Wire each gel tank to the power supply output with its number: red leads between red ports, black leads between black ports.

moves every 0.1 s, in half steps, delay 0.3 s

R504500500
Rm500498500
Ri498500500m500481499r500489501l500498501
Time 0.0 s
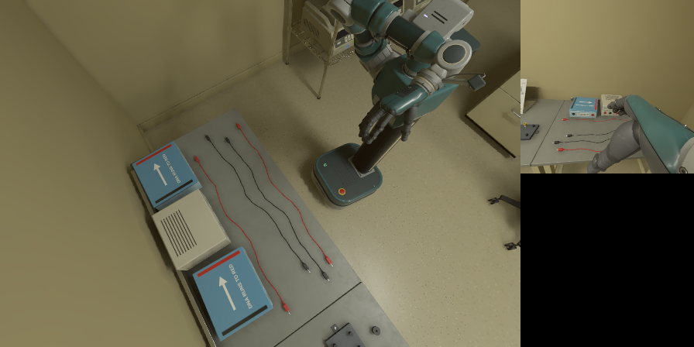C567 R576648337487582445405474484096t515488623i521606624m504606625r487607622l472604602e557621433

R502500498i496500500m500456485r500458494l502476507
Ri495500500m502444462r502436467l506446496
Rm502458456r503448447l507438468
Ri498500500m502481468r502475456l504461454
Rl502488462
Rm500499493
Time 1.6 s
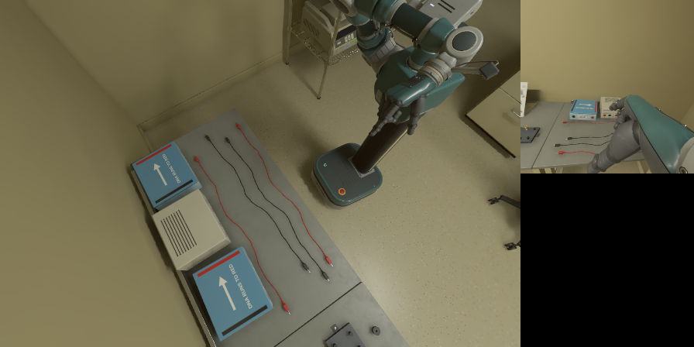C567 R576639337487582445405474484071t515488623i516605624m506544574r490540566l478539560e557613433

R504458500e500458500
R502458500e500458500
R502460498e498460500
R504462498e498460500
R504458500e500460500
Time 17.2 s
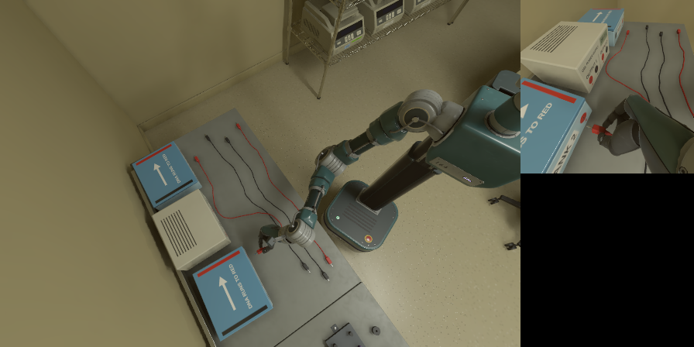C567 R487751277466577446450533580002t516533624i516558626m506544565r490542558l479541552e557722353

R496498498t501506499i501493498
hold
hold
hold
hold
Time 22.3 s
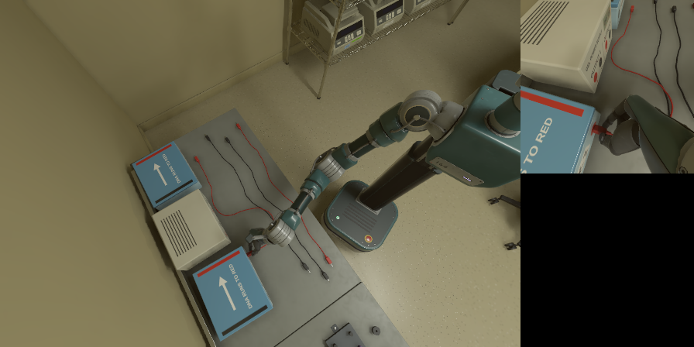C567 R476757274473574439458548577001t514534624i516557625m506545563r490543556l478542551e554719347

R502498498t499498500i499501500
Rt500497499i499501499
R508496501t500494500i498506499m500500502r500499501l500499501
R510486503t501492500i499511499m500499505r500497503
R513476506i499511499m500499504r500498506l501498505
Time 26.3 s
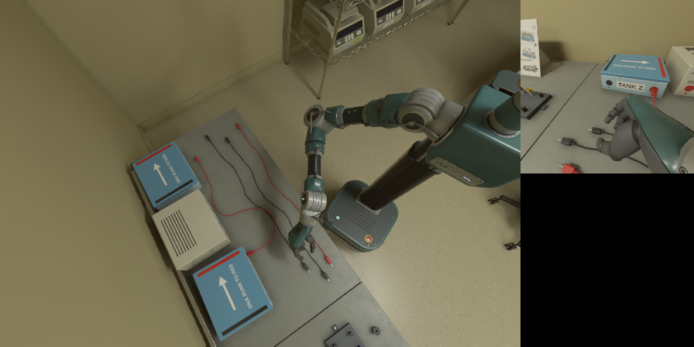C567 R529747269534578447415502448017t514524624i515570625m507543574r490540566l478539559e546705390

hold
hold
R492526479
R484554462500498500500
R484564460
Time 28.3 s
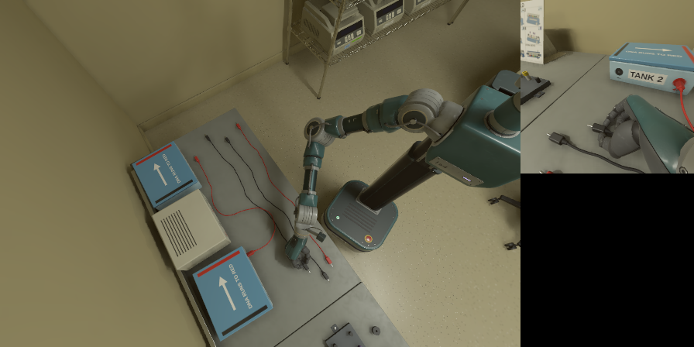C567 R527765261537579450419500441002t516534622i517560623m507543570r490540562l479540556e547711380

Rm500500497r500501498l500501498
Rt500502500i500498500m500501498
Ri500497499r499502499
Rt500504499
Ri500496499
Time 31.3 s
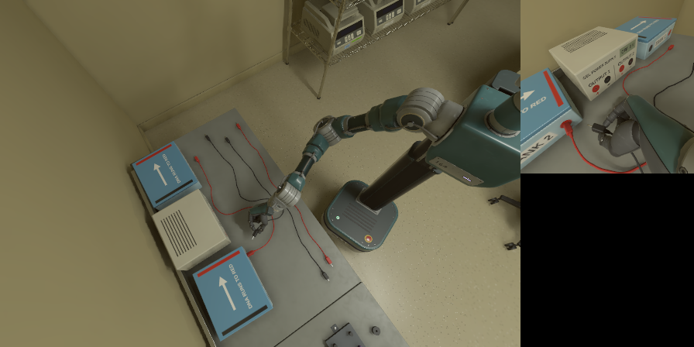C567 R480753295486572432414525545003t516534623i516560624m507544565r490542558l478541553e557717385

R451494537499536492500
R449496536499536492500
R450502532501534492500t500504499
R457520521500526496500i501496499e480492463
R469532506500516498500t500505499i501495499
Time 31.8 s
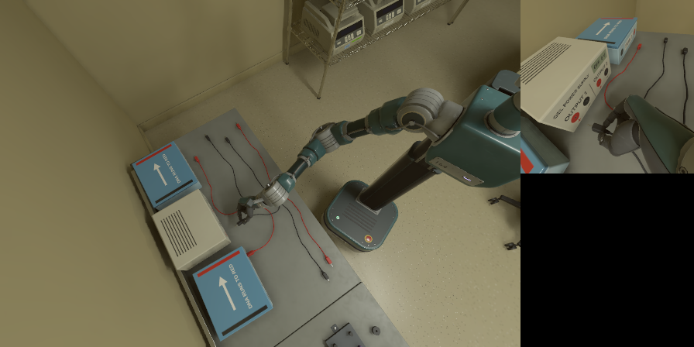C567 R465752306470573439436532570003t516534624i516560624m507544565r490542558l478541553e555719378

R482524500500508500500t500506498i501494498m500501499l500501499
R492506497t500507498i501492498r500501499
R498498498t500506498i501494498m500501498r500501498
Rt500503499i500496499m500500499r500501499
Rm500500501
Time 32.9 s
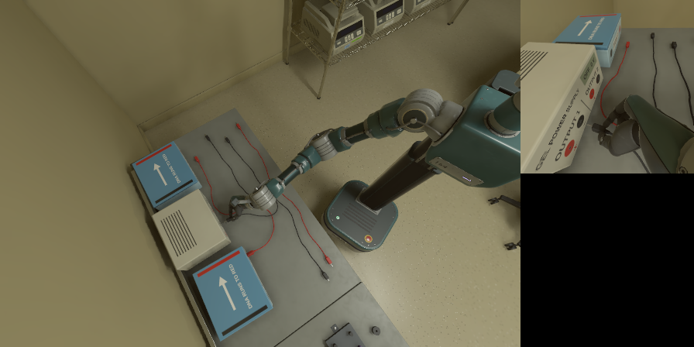C567 R455757309462574444450534579003t516534624i516559625m507545565r490542557l478541552e551717369

R482490496
R490496497
R494498495
R496496498
R498496498
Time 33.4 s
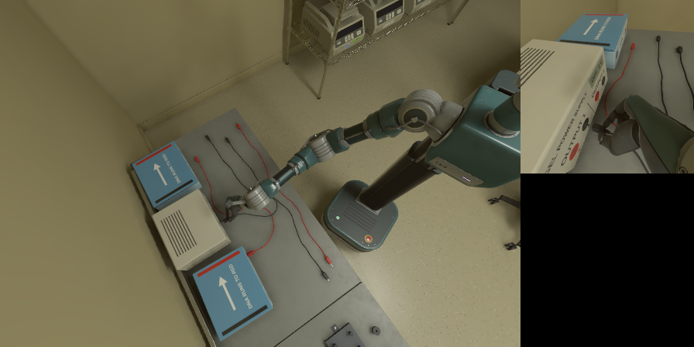C567 R452756308467576445448534578003t516534624i516560625m507545565r490542558l479541553e548715366

hold
R500498498
hold
hold
Ri501494499m500499501
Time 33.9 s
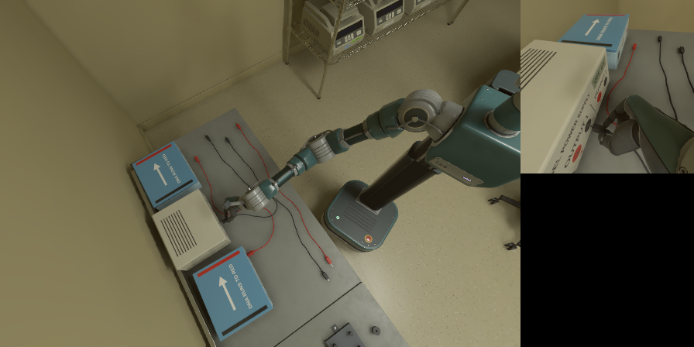C567 R450756307467576445448534578003t516534624i516560625m507545565r490542558l479541553e547714364

hold
R502500500494500497500t501509497i502490497
R500500500486500496500t501514496i502486495m500501499r500500499l500501499
R496502500481500494500t502517494i503483493m500501498
R496502500479500494500t502519493i503481492
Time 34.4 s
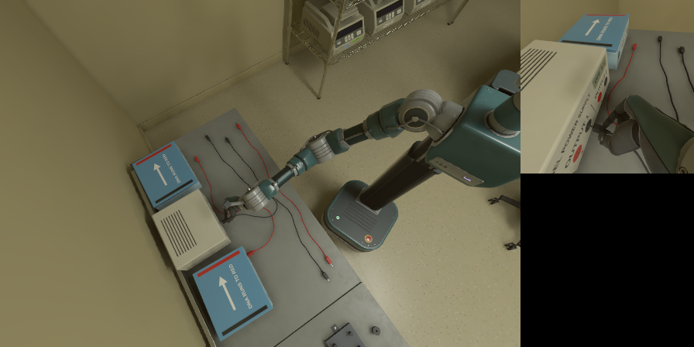C567 R450756307467576444448535578002t515534624i516559625m507544565r490542558l479541553e547714364

R494500497475502489500t503521492i504479491r500501499l500500499
R494498497472500485500t504524490i505477489
R493496493489500495500
R497494492515500510500t504523490
R499492488530500520500m500500499
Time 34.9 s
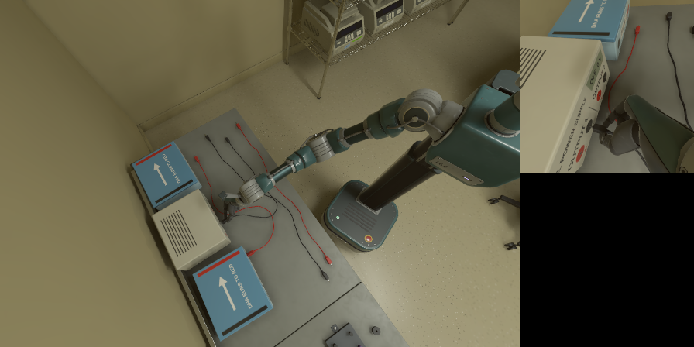C567 R450757307472567431453553570001t515536624i517559625m507545563r490543557l478542551e548714365

R500494486533498524500
R500494486533498524500e496496483
R500494486533500524500e494496481
R498494486533500524500
R498496486532500522500
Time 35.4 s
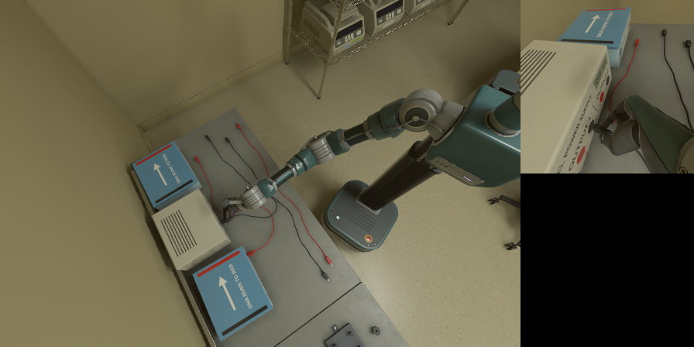C567 R449757306465574443448535578001t514536623i516559624m507545563r490543556l478541551e547714363

R495496489511498509500
R491498495485498492500
R488498499470500482500
R490498497466500480500
R491500493464500480500t507523491
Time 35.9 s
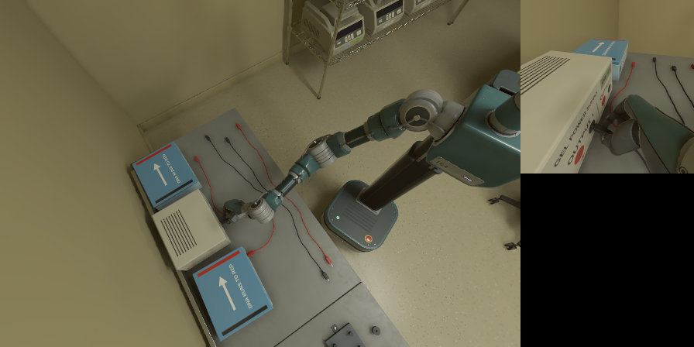C567 R449757306456579459445512583001t514536623i516559624m507545563r490543556l478541551e547714359

R491500491464500480500
R491500491464498480500
R495500493466498482500
R495498491487500494500
R495496489513500510500t507524490i504478491
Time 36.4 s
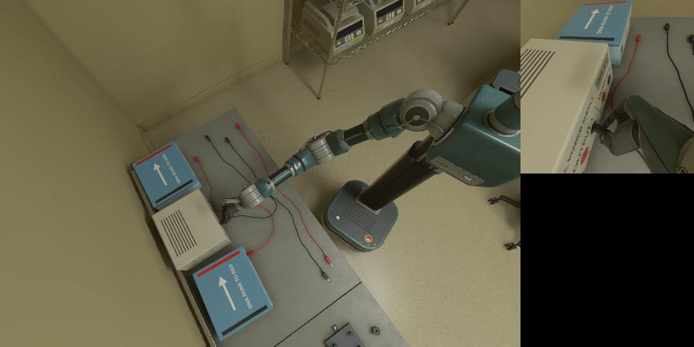C567 R448757306470570436451546574001t514536623i516558624m507545563r490543556l478541551e546713362

R495496487519498512500
hold
R493498489502500504500
hold
hold
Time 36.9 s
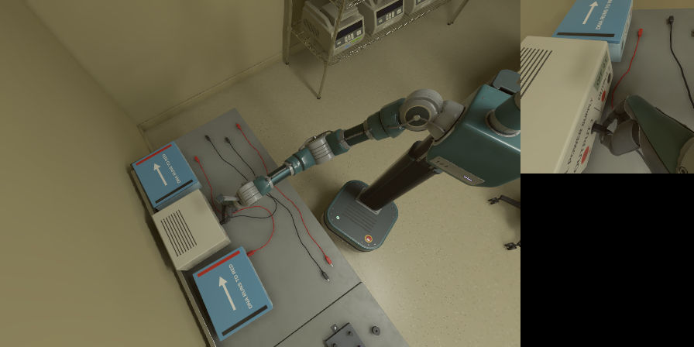C567 R448757306471570435451548573001t515536623i517558625m507545562r490543556l478541551e546713362

R499498494e497496506
R504498496
R506498499
Rt504518493i502482492
Rt501506498i500494498
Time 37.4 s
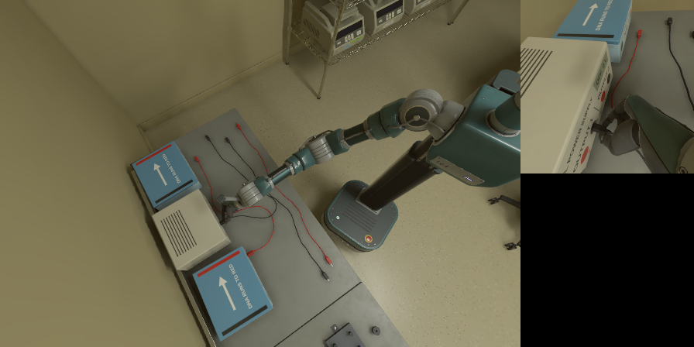C567 R448757306470570435451547573001t516536623i517558625m507545562r490543556l478541551e546713363

R501498494t499499500i499500500
Rt499499500i500501500
R504498496t500498500i500501500
Rt500498500i500502500
R506494501t500493500i500505500m500499502r500499501l500499501
R510486503t500492501i499508500m500499506r500500503l501498503
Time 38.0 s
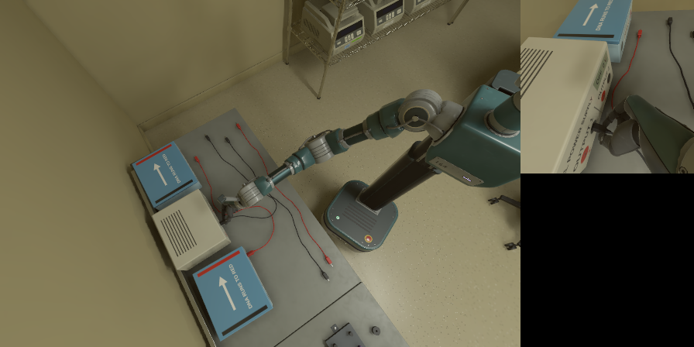C567 R448757306470570435451547573003t516534624i517561625m507545562r490543556l478541551e546713363

R513476508i498509500m499498507r500498506l501498505
R521466512i498504500m499499507r500499503
R526462515t499498500i499500500m499500506r500497504
R519474512m500500502r500499505l500500502
R507490505m500500502
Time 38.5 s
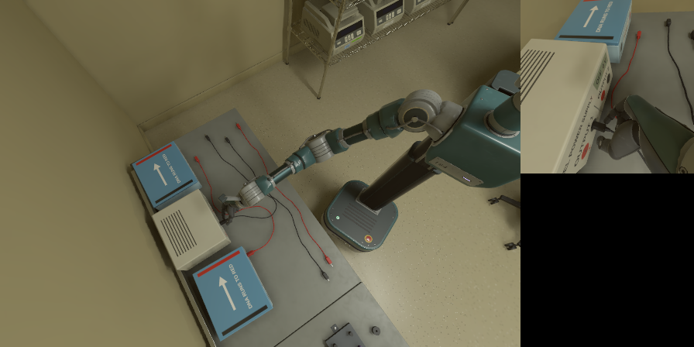C567 R449754306470569435451547573015t516526624i516569625m507543568r490542559l479540554e547714365

R502498500m500501502r500500502l500500502
Rr500500501l500500502
R508498497500496500500
R538498484499484506500
R568498472499472510500l501500501
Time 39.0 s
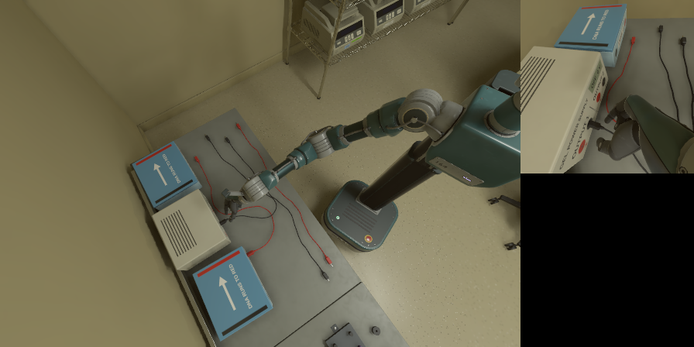C567 R452749308470569435451547573016t515525624i515570625m506543573r490540566l478539557e548714369

R585498463498466514500e535518548
R585496461496464514500
R585498461496462514500
R583498461499462512500
R583498461499464512500
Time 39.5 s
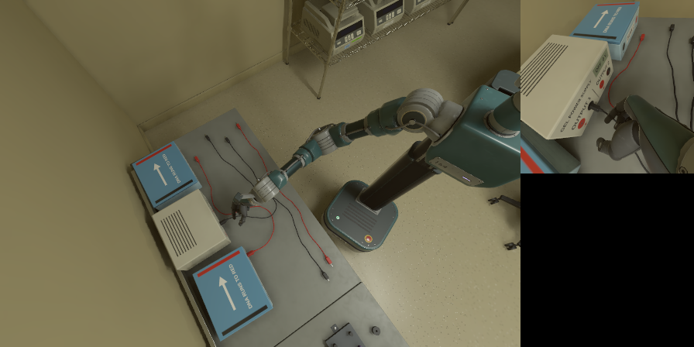C567 R464749303477568430436544563017t515525624i515570625m506544574r490540566l479539559e553717376

R583498461498464514500e518500534
R585498461498462514500
R583496461498462514500
R583498461499464512500
R583498461499464512500
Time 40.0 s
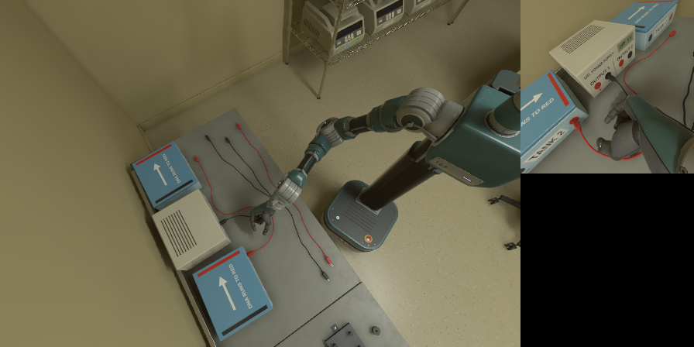C567 R486749292493565424414535537017t515525624i515570625m506544574r490540566l479539560e561720386

R585496461496462514500e502492520
R585496461496462514500e496490516
R583498461499464512500e495492509
R583496459499464512500e494494503
R583496459498464514500e490494499
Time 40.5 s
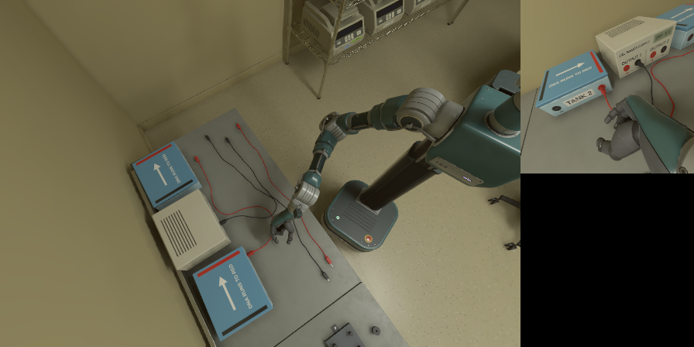C567 R509748281511565424403523506017t515525624i515570625m506544574r490540566l479539560e564719391

R583496461498464514500
R583496461498462514500
R581496461499464512500
R575496464499468510500
R564498469499472510500
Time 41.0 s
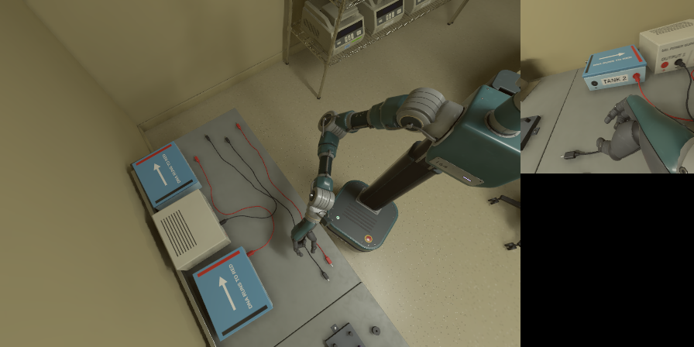C567 R531748270527567430404510473017t515525624i515570625m506544574r490540566l479539560e563718392

R547498479499480508500
R532498488500486504500
R517498494
hold
hold
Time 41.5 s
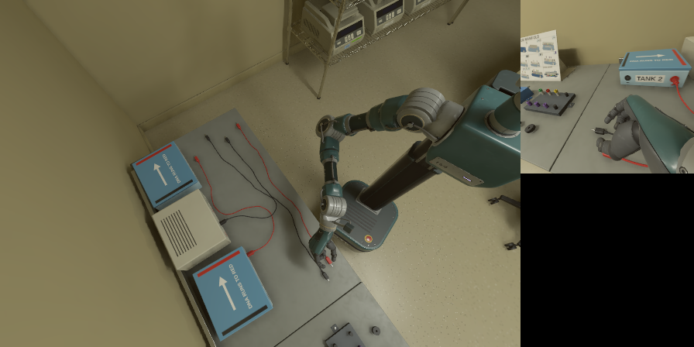C567 R549747262538570439414501448017t515525624i515570625m506544574r490540566l479539560e560719387

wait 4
R502500500
hold
hold
hold
R490526481
R478552463500498502500
R478560461e492508461
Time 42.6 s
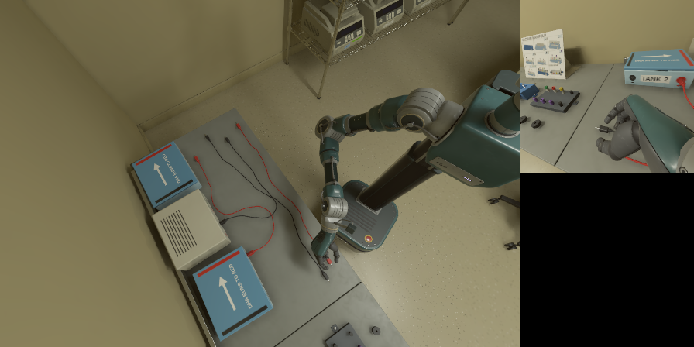C567 R551747261539570440416501446017t515525624i515570625m506544574r490540566l479539560e559718386

R485556472
R493546487
R500534496
R502524500
R504516500
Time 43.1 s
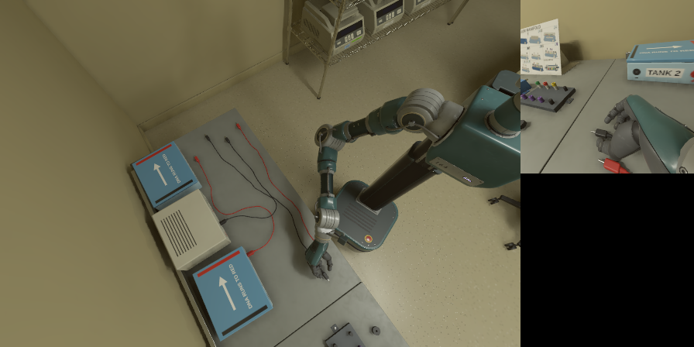C567 R546760253540570440417500445017t515525624i515570625m506544574r490540566l479539560e559721379

R502508500500500500500
hold
hold
Ri499500500
Rt499502500i499498500
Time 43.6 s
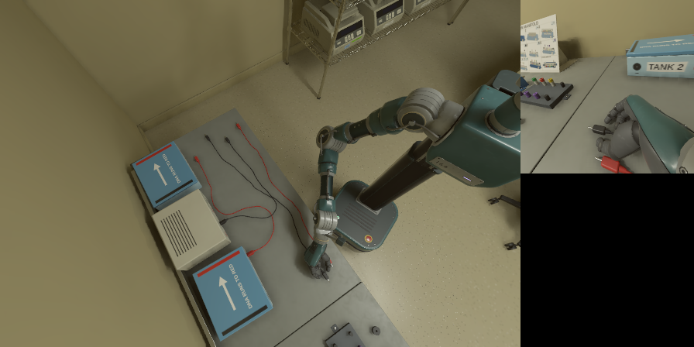C567 R546765253540569440417500445017t515524624i516569625m506544574r490540566l479539560e560722377

R504502502t500504500i500496500
R506498503
Rt500504500i500495500
R504498500t500504500i500495500
Ri500495500
Rt500504500i500495500
Rt499504500i500495500
Ri500495500
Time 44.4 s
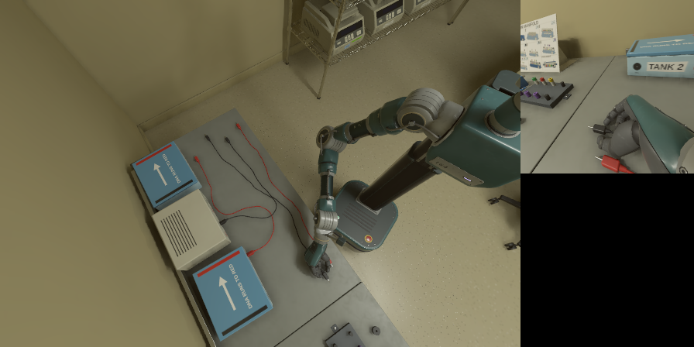C567 R546765253540570440416500445010t515529624i516565626m506544574r490540566l479539560e560722378

Rt500504500i501494500
Rt501503499i501496499
Rt501509497i502491496m500500498r500500498l500500498
R502498500t501514495i502486494m500500497r500500497
R502484500t501514495l501500497
